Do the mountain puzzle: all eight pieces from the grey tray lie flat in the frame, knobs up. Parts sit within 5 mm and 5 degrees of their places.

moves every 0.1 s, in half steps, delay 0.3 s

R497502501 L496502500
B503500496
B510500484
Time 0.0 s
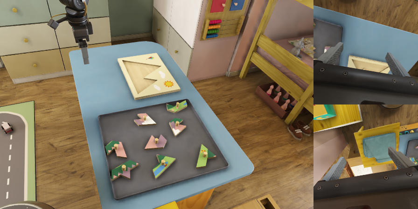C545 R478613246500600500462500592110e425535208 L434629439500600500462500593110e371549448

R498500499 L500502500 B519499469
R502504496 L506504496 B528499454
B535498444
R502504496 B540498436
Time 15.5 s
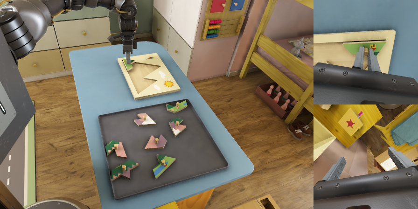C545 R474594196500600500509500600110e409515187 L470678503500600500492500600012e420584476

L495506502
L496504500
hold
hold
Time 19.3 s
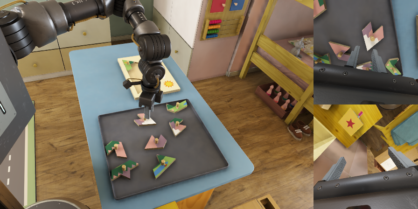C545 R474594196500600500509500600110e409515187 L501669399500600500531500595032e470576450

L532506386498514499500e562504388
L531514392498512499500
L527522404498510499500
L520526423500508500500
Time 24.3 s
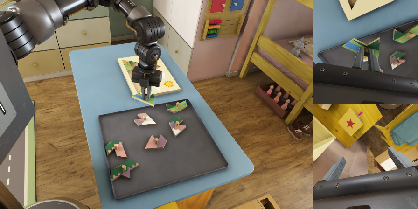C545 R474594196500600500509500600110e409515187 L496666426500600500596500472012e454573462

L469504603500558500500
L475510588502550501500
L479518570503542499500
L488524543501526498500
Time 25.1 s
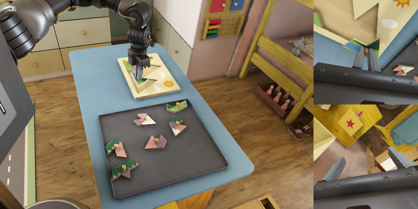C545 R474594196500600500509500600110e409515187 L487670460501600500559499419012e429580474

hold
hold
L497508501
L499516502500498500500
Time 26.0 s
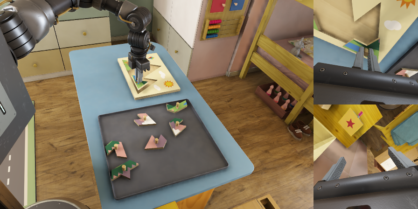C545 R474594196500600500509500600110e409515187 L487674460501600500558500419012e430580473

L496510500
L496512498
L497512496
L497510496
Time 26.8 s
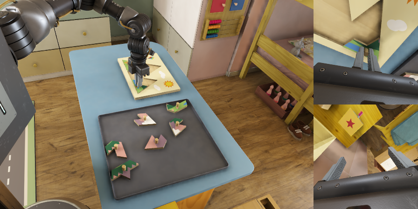C545 R474594196500600500509500600110e409515187 L486680460501600500558500419012e432582473

hold
L497502501500500500520
hold
hold
hold
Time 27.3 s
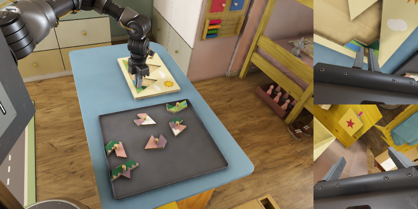C545 R474594196500600500509500600110e409515187 L486681459501600500558500419012e432582473

hold
L498494499
L498486499
L500472500
L501460498
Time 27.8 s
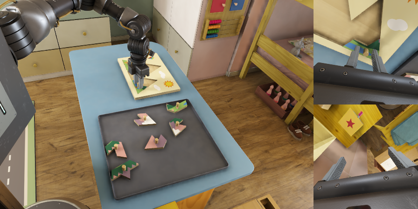C545 R474594196500600500509500600110e409515187 L486681459501600501558500419032e432582473

L511454492500496500500
L527456482499492502500
L553470466499488502500
L572486453500484500500
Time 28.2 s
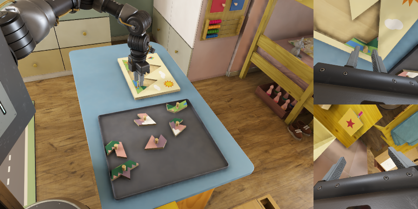C545 R474594196500600500509500600110e409515187 L487675459501600501558500419032e430582473

L586498444500482500500
L590500440500480500500
L594502437500478500500e612486435
L593504439500478500500
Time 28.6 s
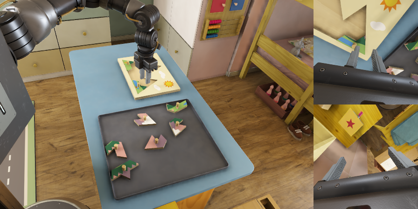C545 R474594196500600500509500600110e409515187 L496669453500600500565500424032e440579470

L590510440500480500500
L585518441500480500500
L570526452499484497500
L553528464499488497500
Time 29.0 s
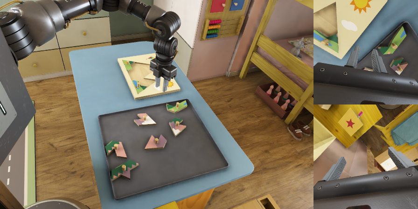C545 R474594196500600500509500600110e409516187 L515669441500600500575500434032e460576459

L529522483501492498500
L511512492
L501504498
hold
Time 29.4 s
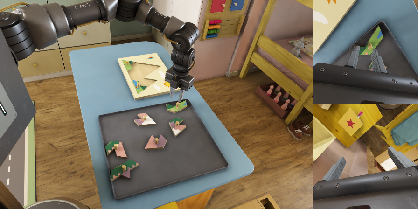C545 R474594196500600500509500600110e409516187 L531674430500600500583500444032e476580445

hold
hold
hold
hold
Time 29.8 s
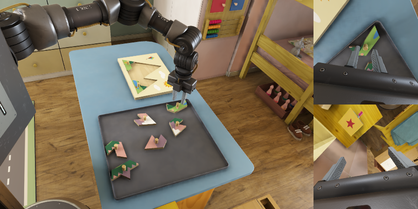C545 R474594196500600500509500600110e409516187 L532675430500600501583500445032e476580444

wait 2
L496510503
L496520503
L495530502
L496532500
L497526501
L497518501
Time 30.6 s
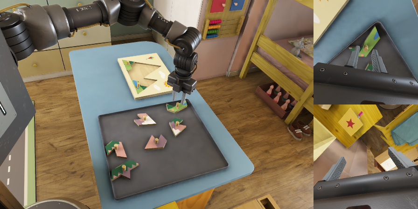C545 R474594196500600500509500600110e409516187 L532676430500600500583500445032e476581444

hold
hold
hold
L497502501500500500468
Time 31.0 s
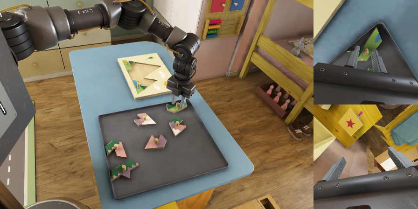C545 R474594196500600500509500600110e409516187 L532682430500600500583500445032e477584443

hold
hold
L496500498
hold
hold
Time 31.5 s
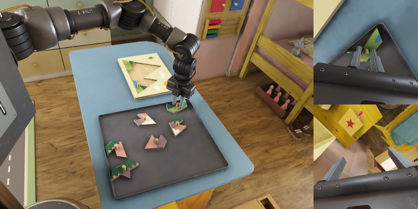C545 R474594196500600500509500600110e409516187 L532682430500600501583500445016e477585443

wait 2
L497494501
L497486501
L497468501
L495454502
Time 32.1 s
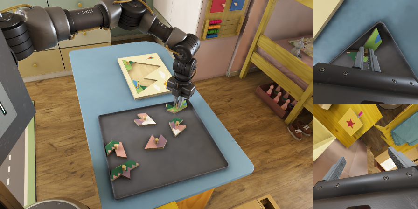C545 R474594196500600500509500600110e409516187 L532682430500600501583500445011e477584443

L490446506500506500500
L481444515500514500500
L465454530499530502500e479464521
L451466545499544502500e465474534
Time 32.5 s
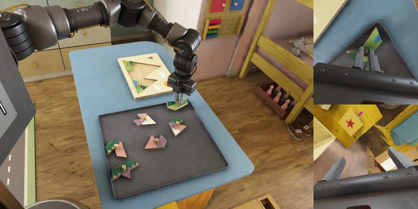C545 R474594196500600500509500600110e409516187 L532675430501600501583500444011e475580445

L438482559500558500500e456484541
L431494568500566500500
L427502571500568500500
L428500569500568500500
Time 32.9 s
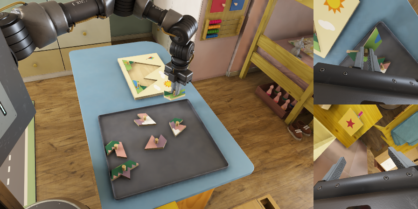C545 R474594196500600500509500600110e409516187 L526667435500600500571500430011e469575451

L429500568500568500500
L428502569500568500500
L427502571502570501500
L428502569502570501500
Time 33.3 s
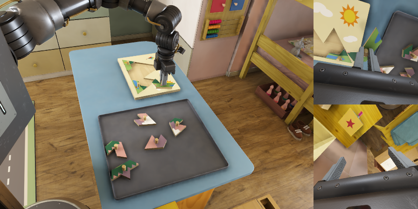C545 R474594196500600500509500600110e409515187 L513665449501600500532500405011e455574462

L428500569500570500500
L428502569500568500500
L429502568500568500500
L432504565502566501500
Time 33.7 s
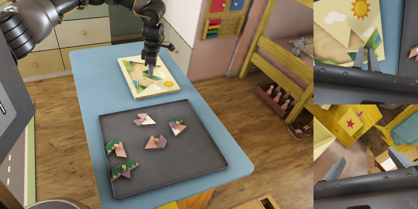C545 R474594196500600500509500600110e409515187 L497666465500600500478500402011e436577472

L440510558502558501500
L451518545502546501500
L471524528500528500500
L485528513500514500500
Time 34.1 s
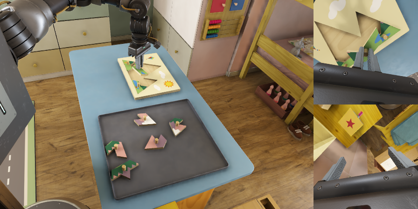C545 R474594196500600500509500600110e409515187 L485666477501600500441500419011e425581475

L494522504
L497512501
L497504501
L497502501
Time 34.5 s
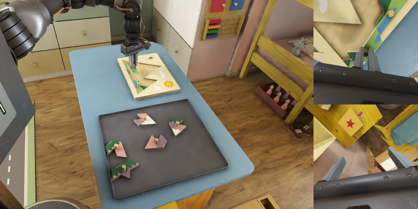C545 R474594196500600500509500600110e409515187 L478670483500600500424500435011e419584476

hold
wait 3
L499508497500502500500
L500516496
L499524497
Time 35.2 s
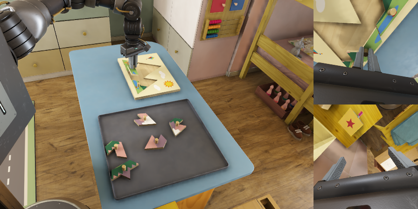C545 R474594196500600500509500600110e409515187 L478672483500600500424500435011e419584476

L498528499
L497524501
L497516501
L497512501
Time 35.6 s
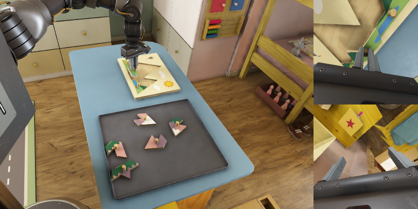C545 R474594196500600500509500600110e409515187 L478674483500600500423500436011e420584476

L498512499
L496512498
L496512500
L496510500
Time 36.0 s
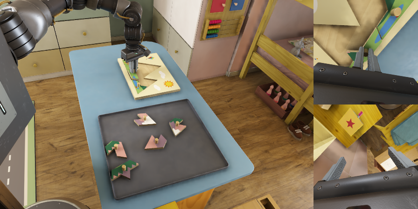C545 R474594196500600500509500600110e409515187 L478678483500600500423500436011e422584475

L495506502
L496504500
hold
hold
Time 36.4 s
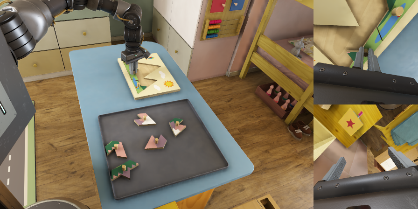C545 R474594196500600500509500600110e409515187 L478680483500600500423500436011e422584475

hold
L497502501500500500521
hold
hold
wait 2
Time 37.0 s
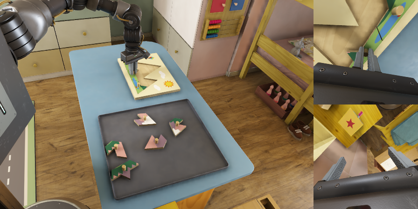C545 R474594196500600500509500600110e409515187 L478681483500600500423500436011e422584475

hold
L498496499
L498492499
L497480501
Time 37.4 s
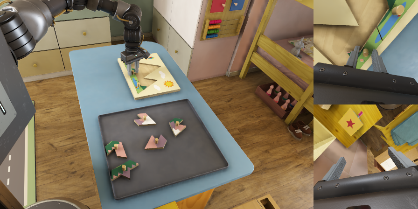C545 R474594196500600500509500600110e409515187 L478681483500600500423500436032e422584475

L497466501
L504454493
L510454480
L524462461500502500500
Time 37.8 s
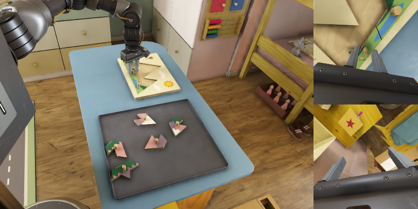C545 R474594196500600500509500600110e409515187 L478678483500600500423500436032e421584476

L537478438500504500500
L547492423500504500500
L555500411500504500500
L556502409499506502500
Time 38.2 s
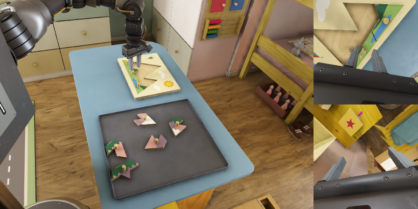C545 R474594196500600500509500600110e409515187 L481669477501600500423501437032e421583476

L557502408
L554500408498506499500
L555500407
L557500408498504499500
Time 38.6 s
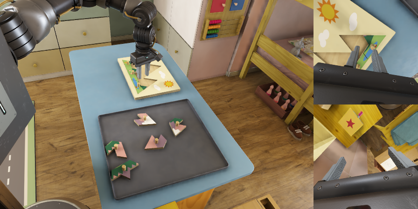C545 R474594196500600500509500600110e409515187 L493669460500600501421500439032e433579472

L557502408500506500500
L556502409500506500500
L556500409500506500500
L556500409
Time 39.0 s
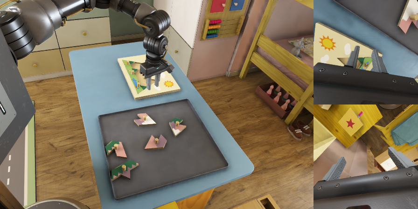C545 R474594196500600500509500600110e409515187 L504669441500600500419500442032e449576465

L556502409498504499500
L555508411498504499500
L553514410500506500500
L548522421
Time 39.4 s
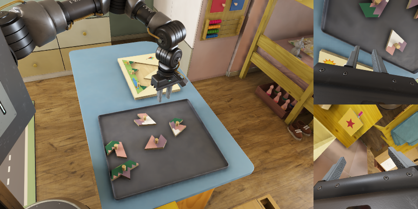C545 R474594196500600500509500600110e409515187 L516669422500600500417500445032e466575454

L538528436501504498500
L525526459
L510516480
L503508495
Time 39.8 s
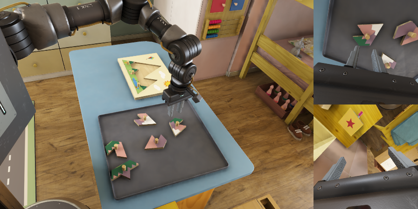C545 R474594196500600500509500600110e409515187 L527672405499600501415500447032e479577440

L499504502498500499500
L497502501
hold
hold
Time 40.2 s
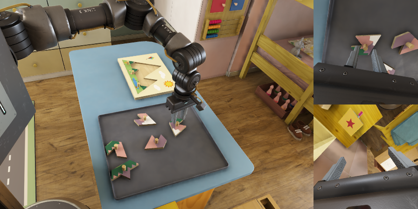C545 R474594196500600500509500600110e409515187 L530675401500600501415500448032e483579434

L496510503
L496520503
L496528503
L499530502
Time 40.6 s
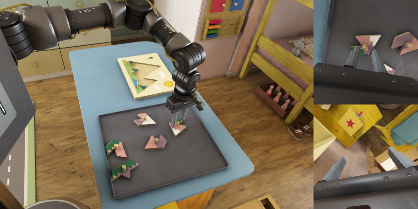C545 R474594196500600500509500600110e409515187 L530675401500600500415500448032e483579434

L497526501
L497518501
L497508501
L497504501
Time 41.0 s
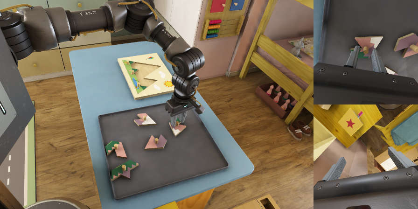C545 R474594196500600500509500600110e409515187 L530680401500600500415500448032e484582434

hold
L496502500500500500468
hold
hold
L497500501
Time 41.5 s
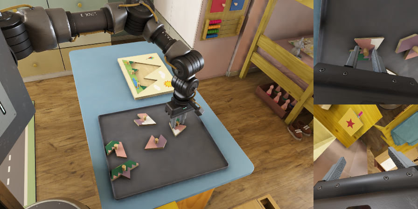C545 R474594196500600500509500600110e409515187 L530682401500600500415500448032e484584433

hold
hold
hold
hold
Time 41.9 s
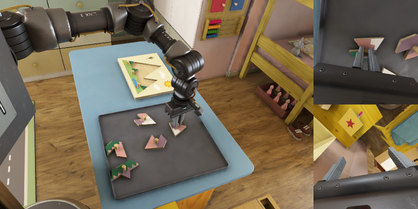C545 R474594196500600500509500600110e409515187 L530682401500600500415500448011e484584433

L497494501
L497486501
L497468501
L496454503
L495446506500494500500
L490444515500486500500
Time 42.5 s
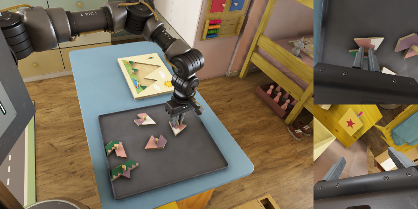C545 R474594196500600500509500600110e409515187 L530679401500600500414500448011e484582434

L482454531500472500500
L475466546500460500500
L469482558500448500500e472482535
L465494567500440500500e470484534
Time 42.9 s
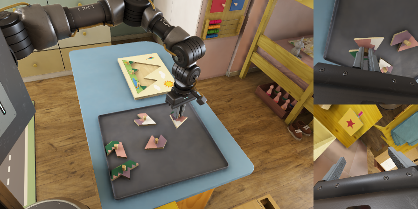C545 R474594196500600500509500600110e409515187 L529669403501600500418501443011e482577436

L463500571499436502500e465496539
L464502569499436502500e466508537
L465500567500438500500
L464502569500438500500
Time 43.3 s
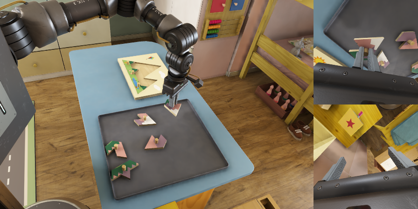C545 R474594196500600500509500600110e409515187 L522666417500600500450500413011e472574448

L461502570500438500500
L464502569500436500500
L464502569500436500500
L464502569500438500500
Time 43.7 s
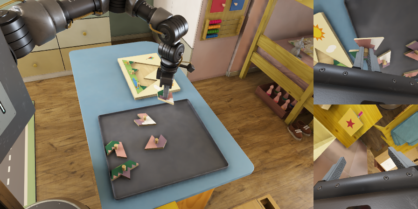C545 R474594196500600500509500600110e409515186 L516666429500600500486500401011e465575455

L464500569500438500500
L464500569502436501500
L464502569502436501500
L465502567500438500500
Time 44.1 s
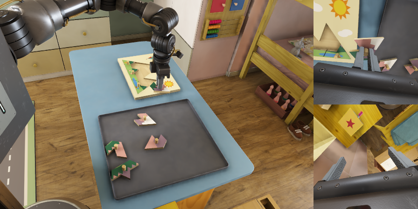C545 R474594196500600500509500600110e409515186 L509666443500600500530499405011e455577462

L465502567500438500500
L466504566500440500500
L470510557500448500500
L475518546500460500500
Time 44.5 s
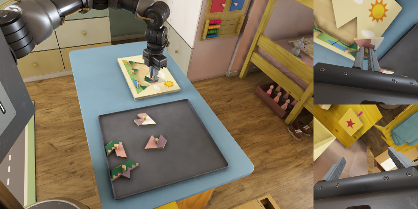C545 R474594196500600500509500600110e409515186 L503666457500600500569500427011e445579468

L484524528500476500500
L491528513500488500500
L496522504
L497512501
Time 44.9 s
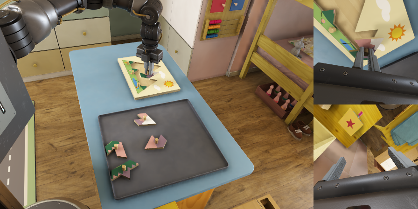C545 R474594196500600500509500600110e409515186 L497668468500600500589500454011e438580471

hold
L498502499
L498502499
hold
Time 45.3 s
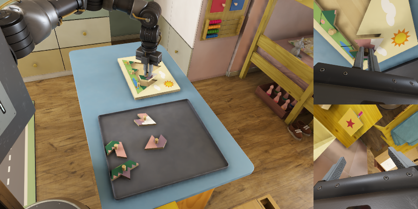C545 R474594196500600500509500600110e409515186 L497672469500600500590500457011e438582471

hold
L497508501500498500500
L497516501
L497524501
L500528500
L498524499
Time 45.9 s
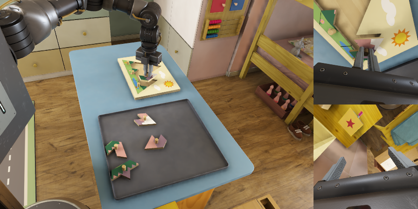C545 R474594196500600500509500600110e409515186 L497672469500600500590500457011e438582471

L498518499
L497514501
L497512501e517498493
L497512501
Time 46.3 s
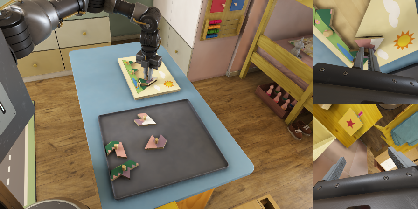C545 R474594196500600500509500600110e409515186 L497677469500600500591500458011e440583470

L500510500
L500508500
L498508499
hold
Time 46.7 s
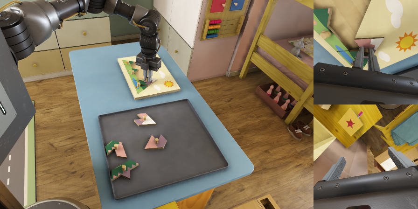C545 R474594196500600500509500600110e409516187 L497680469500600500591500458011e440584470

hold
L497502501
hold
hold
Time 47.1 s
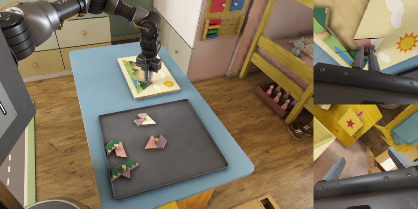C545 R474594196500600500509500600110e409516187 L497681469500600500591500458011e441584470

L497502501500500500521
hold
hold
hold
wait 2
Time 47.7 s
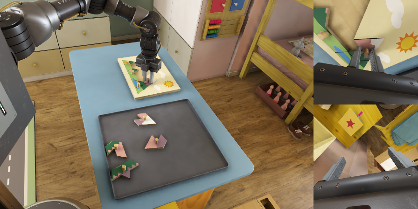C545 R474594196500600500509500600110e409516187 L497681469500600500591500458032e441584470

L498498499
L498492499
L497480501
L497464501
L495454491
L494454475
